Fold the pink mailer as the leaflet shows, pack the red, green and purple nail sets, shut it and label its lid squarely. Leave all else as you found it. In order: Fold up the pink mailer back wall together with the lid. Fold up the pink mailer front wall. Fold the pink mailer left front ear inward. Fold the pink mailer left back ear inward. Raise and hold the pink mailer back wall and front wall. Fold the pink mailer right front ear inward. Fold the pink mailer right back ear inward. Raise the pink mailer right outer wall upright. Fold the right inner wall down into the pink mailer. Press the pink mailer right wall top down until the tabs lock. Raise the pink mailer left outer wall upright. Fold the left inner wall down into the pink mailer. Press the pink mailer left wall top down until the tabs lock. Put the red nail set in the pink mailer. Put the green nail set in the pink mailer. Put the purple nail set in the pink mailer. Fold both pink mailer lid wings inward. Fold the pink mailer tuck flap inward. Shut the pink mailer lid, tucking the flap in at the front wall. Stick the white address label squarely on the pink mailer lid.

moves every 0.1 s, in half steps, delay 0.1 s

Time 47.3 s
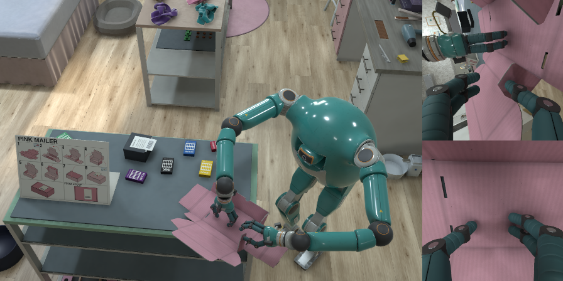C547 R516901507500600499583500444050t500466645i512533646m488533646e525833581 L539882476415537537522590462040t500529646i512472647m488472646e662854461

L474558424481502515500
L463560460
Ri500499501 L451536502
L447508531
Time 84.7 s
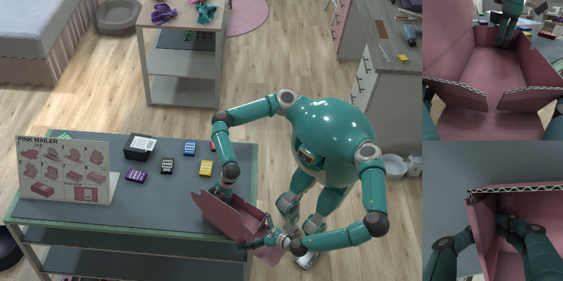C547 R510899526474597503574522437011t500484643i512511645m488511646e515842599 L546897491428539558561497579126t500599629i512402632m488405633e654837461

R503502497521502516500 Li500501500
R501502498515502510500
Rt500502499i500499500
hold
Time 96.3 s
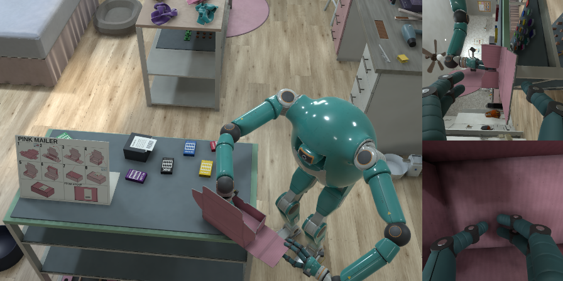C547 R517902508500600498577499436013t500484642i512514644m488514644e524845583 L579898470423500564500600500091t500555645i512447647m488447647e679857462

Ri500507503m500507503 L445486539494500492500
Rt500493504 L458474530489500488500
L473462519488500487500
L482456511489500485500
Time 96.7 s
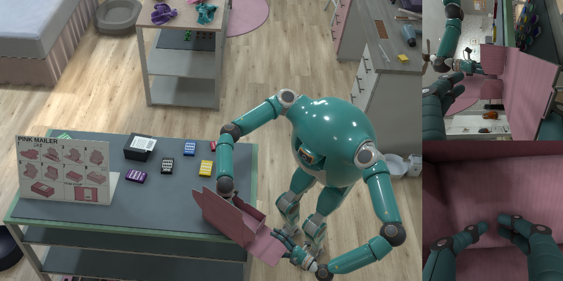C547 R517902508501600498577499436014t500484642i512515644m488515644e524845583 L568895479423506564505600496091t500555645i512447647m488447647e675854461

Rt500493503 L485456511492500488500
Rm500506502 L482456511
L477458514500500500500t500497501
L473466519505500507500
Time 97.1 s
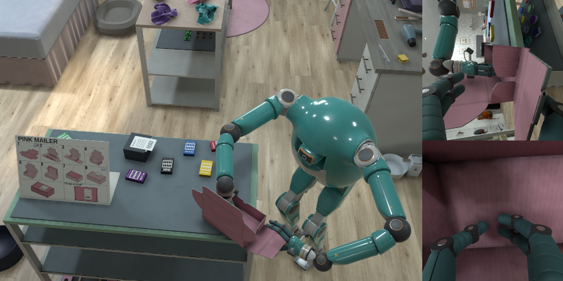C547 R517902508501600498577498436015t500484642i512516644m488516644e524845583 L565886481424517563513599489094t500558645i512447647m488447647e675845460

L472474520512500516500t500496501e484518500
L472484520520500523500t500496501
Ri500507502 L473494519523500525500
L478500513518500521500
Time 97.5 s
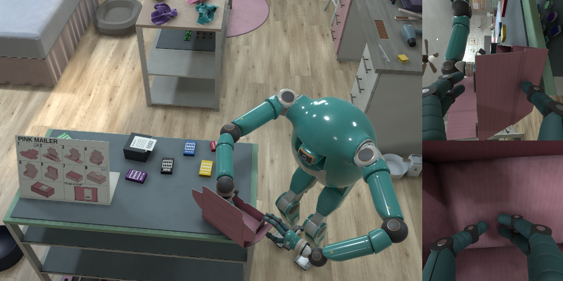C547 R517902508501600498577498436016t500483642i512516644m488516644e524845583 L560879486423504564503600497091t500555646i512447647m488447647e672847460

L488502505
hold
L496500499502500501500t500500499
hold
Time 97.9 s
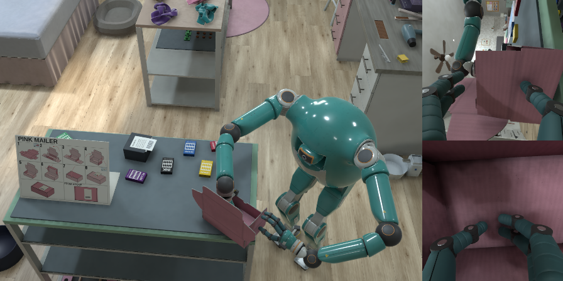C547 R517902508501600498577498436016t500483642i512517644m488516644e524845583 L557878488423492564494600505090t500554646i512447647m488447647e670854461

hold
hold
L496520499502500501500t500494501i500504500m500505500
L493534499
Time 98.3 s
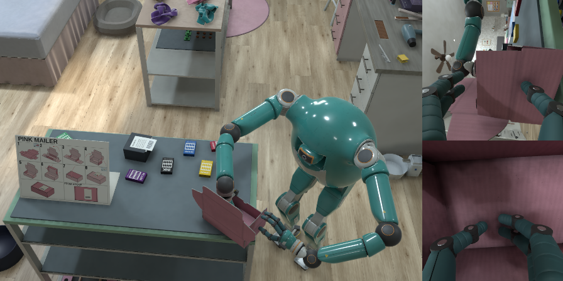C547 R517902508501600498577498436016t500483642i512517644m488516644e524845583 L557878488424491564493600505090t500554645i512447647m488447647e670854461

L492530501497502495500
L489516506489502485500i500504500m500505500
L485508511480500477500t500502500i500504500m500505500
L484506512475500470500t500502500i500504500m500505500
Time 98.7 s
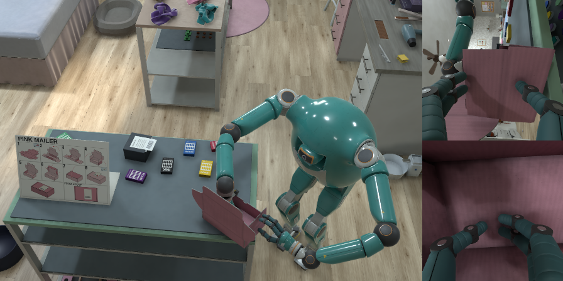C547 R517902508501600498577498436017t500483642i512517644m488516644e524845583 L556883488424500565500600500077t500546646i512451647m488453647e668854461

L481506513471500464500t500500499i500504500m500505500
L480506514466500460500t500498500i500504500m500505500
L481508513463500454500t500497500i500504500
L481510513460500449500t500497500i500505500m500505500e441390515
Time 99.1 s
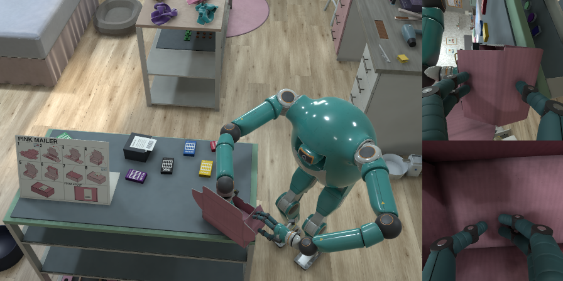C547 R517902508501600498577498436017t500483642i512517644m488516644e524845583 L553885491429535561526594477073t500546645i512455647m488456647e664838459

L481512513457500449500t500495500e429390526
L482516511457498449500i500505500m500505500
L485520511454498449500t500495500i500505500m500505500
L486522509448498450500t500501500i500505500m500505500
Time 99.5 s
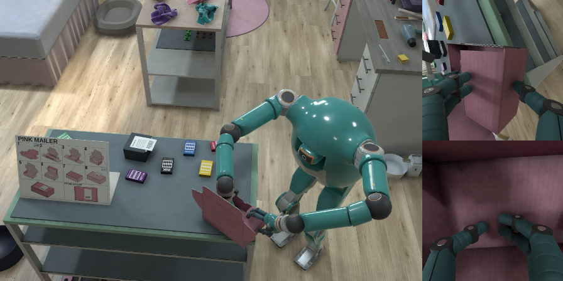C547 R517902508501600498577498436017t500483642i512517644m488516644e524846583 L550888494449574543557567452064t500541645i512459647m488460647e650815465

L489528506446498453500t500499500i500501500m500501500
L492532503446496455500t500495500i500503500m500503500e391434604
L496534502449494461500t500493500i500504500m500504500e401460602
L497534500454494468500t500493499e410478600
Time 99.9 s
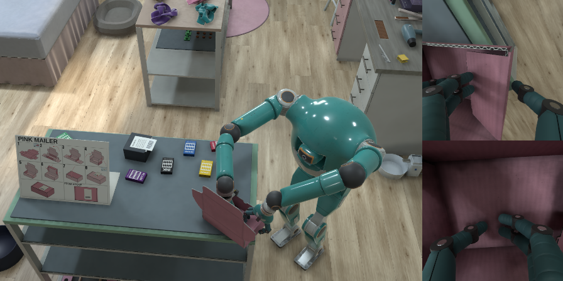C547 R517902508501600498577498436017t500483642i512517644m488516644e524846583 L549894495477597509573523436058t500538645i512462647m488463647e626796484

L500532497463494473500t500494499i500506499m500505499
L502524494473494476500t500495499i500506499m500505499
L504516493483496486500t500496500i500506500m500505500
L504510493t500496500i500505500m500504500
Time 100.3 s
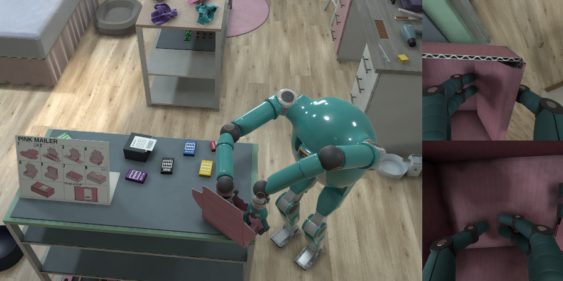C547 R517902508501600498577498436017t500483642i512517644m488516644e524845583 L550899494496599484577493437046t500531645i512467646m488469646e611794502

L504504493502500501500t500497500i500505500m500504500
L504502493505502504500t500497500i500505500m500504500
L504500493508502509500t500497500i500505500m500504500
L507500492512504513500t500497500i500505500m500504500
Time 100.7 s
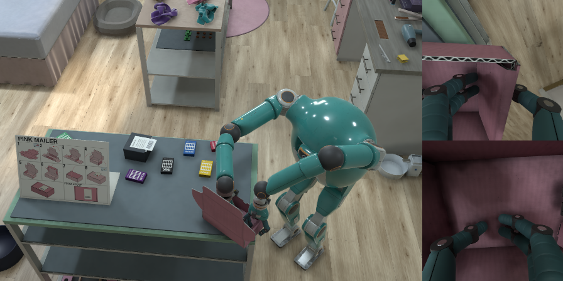C547 R517902508501600498577498436017t500483642i512517644m488516644e524845583 L551900493494599484577495436039t500527645i512470646m488471646e611794502

L507500492515504516500t500497500i500505500m500504500
L505500494515504516500t500497499i500506499m500505499
L502500494515504516500t500497499i500506499m500506499
L501502496512504513500t500496499i500507499m500506499
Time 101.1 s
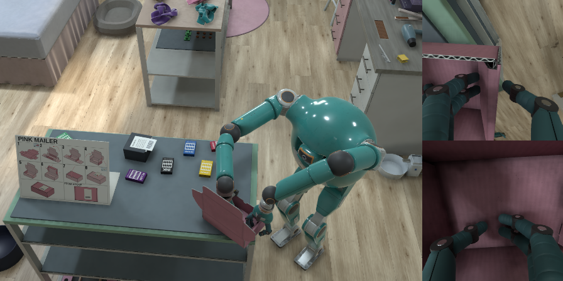C547 R517902508501600498577498436017t500483642i512517644m488516644e524845583 L552899492482598495575510435033t500524644i512472647m488474646e618792495

L501502496508502509500t500496500i500507499m500506499
Lt500495500i500507499m500507499
Lt500495499i500508498m500508498
Lt500494499i500510498m500509498
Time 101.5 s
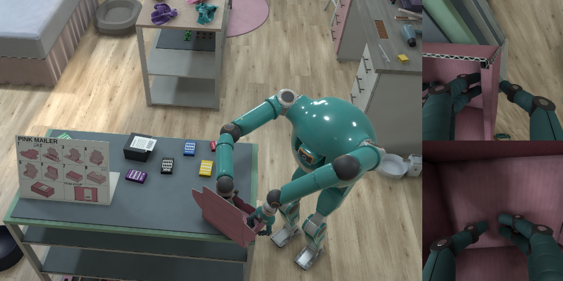C547 R517902508501600498577498436017t500483642i512517644m488516644e524845583 L552899492476597499573517434025t500519644i512475646m488477646e622793490

Lt500494498i500510498m500509498
L504500493t500494498i500511497m500510497
L506498490503500503500t500492497i500512497m500511497
L509498489t500492497i500512497m500511497
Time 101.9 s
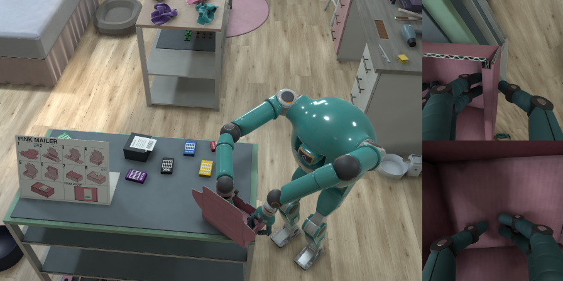C547 R517902508501600498577498436017t500483642i512517644m488517644e524845583 L552899492476597500573518434021t500516643i512477647m488479646e622793490

L512498486503500503500t500495498i500511497m500510497
L513498485t500499500i500510497m500509498
L514498483t500503502i500509498m500508498
L514500483t500505502i500508498m500507498
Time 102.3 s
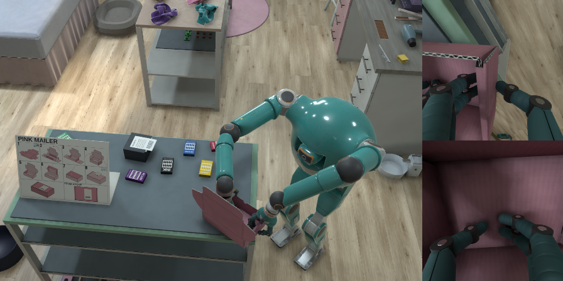C547 R517902508501600498577498436017t500484642i512518644m488517644e524845583 L553899491474596502573521434021t500513642i512474648m488475648e625793488

L514500483t500508503i500506499m500505499
L513502485i500509498m500508498
L511502488i500513497m500511497
Lt500502500i500516496m500514496
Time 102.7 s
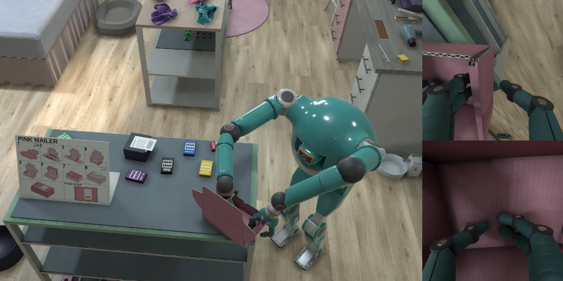C547 R517902508501600498577498436017t500484642i512518644m488517644e524845583 L555899490474596502572521434035t500521646i512468649m488469649e626792487

Li500518495m500516496
Li500520494m500518495
L509498489i500522493m500519494
L511496488i500523493m500520494
L513494485i500524492m500521493
L514496483i500524492m500521493
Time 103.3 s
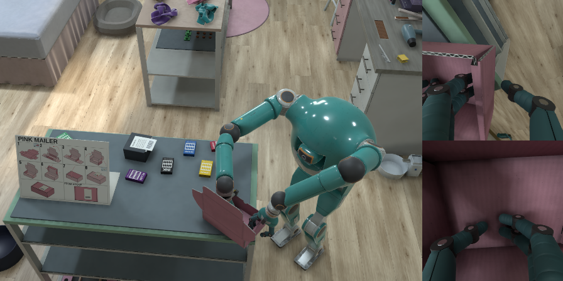C547 R517902508501600498577498436017t500484642i512518644m488517644e524845583 L554898490473596502572521434033t500522645i512471648m488472648e626792487

L516496482i500525491m500522493
L515498486i500522492m500519493
hold
L512502489i500519493m500517494
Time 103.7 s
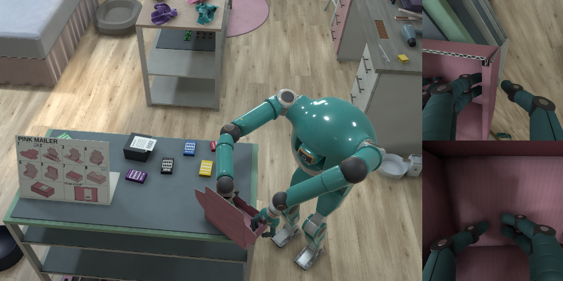C547 R518902507502600497577497436020t500484642i512521645m488520645e524846582 L555897489473596502573521435026t500522645i512479646m488479646e628791487

hold
hold
L505504491500504497500
L498506493500508497500
L494514495501506496500
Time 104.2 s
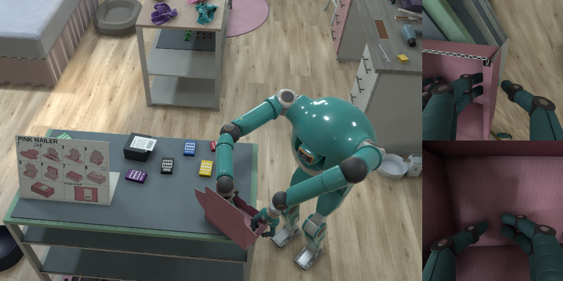C547 R518902507502600497577496436020t500484642i512522645m488521645e524846583 L555897489473596502572521434024t500522645i512480646m488481646e628792486

L492522493501502493500i500515494m500512496
L492528491499500492500i500512496m500509497
L495532488499498492500i500509498m500505499
L503528484i500507499m500504500
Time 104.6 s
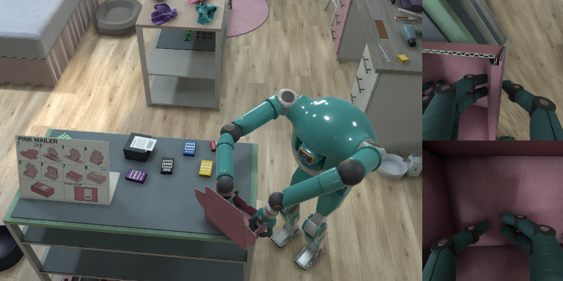C547 R518902507502600497577497436020t500484642i512522645m488520645e524846583 L553898490476597503570519432019t500523646i512487643m488487643e625795486

L511520481i500506499m500502500
L516516479t500497500i500505500m500502501
L517514478i500506500m500502501e513512482
L518512476t500499500i500507499m500503500e518512479
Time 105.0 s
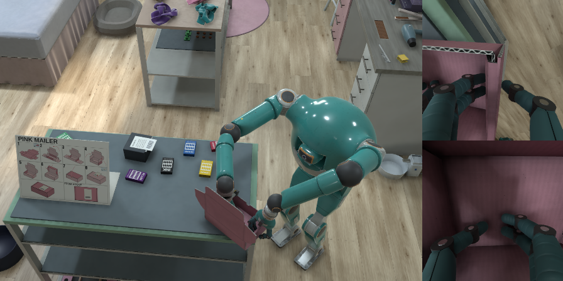C547 R518902507502600497577496436020t500484642i512522645m488521645e524846583 L553900489477597503571519432023t500523646i512482645m488483645e624796486

L517512478i500508498m500504499e512512484
L514512481t500501500
Li500513497
Li500515497m500511497
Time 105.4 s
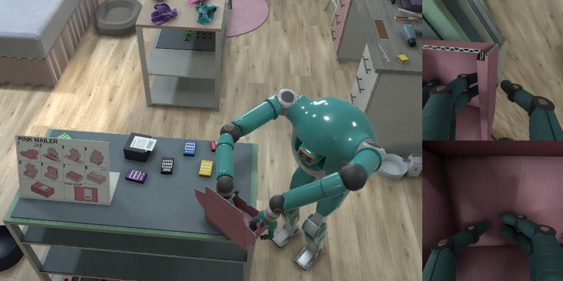C547 R518902507502600497577496436020t500484642i512522645m488521645e524846583 L554899488477597504571519432030t500522646i512475647m488475648e628797483

Li500516496m500512497
L508512488497500495500t500504500i500513496m500508497
R495526506 L500508497495498488500
R496526505 L492502506492498482500
R499526502 L488504508486498477500i500513496m500508497
